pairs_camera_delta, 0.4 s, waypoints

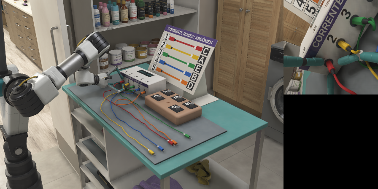R -101 -73 1949, 74 4 67, -24 94 22, 31, tips 0 -21 168, 20 11 167, -19 11 168. Base. Camera 832, -4 -90 -44

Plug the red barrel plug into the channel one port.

position x=-10 y=+0 z=-9 rotation rx=+0.1 ry=-0.1 rz=+0.0 grip=+1 thumb thumb_x=+0 thumb_y=+0 thumb_z=+0 index index_x=+2 index_y=+1 index_z=+1 middle middle_x=+1 middle_y=+0 middle_z=+0 | base forward=+0 left=+0 turn_left=+0.0
